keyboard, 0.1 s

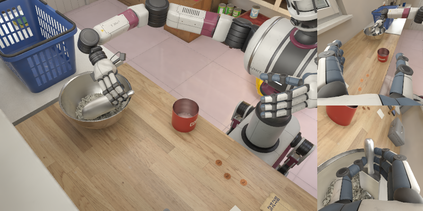R -124 673 629, 52 54 -66, -24 -65 -72, 10, tips 0 -15 144, 23 16 146, 0 13 147, -23 11 146. L 288 481 478, -93 29 23, 29 19 94, 126, tips 0 76 145, 23 -74 147, 0 -74 147, -23 -74 147. Camera 800, 1 75 66, 100 -1 0

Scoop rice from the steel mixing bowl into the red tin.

R> r4 i1 x10
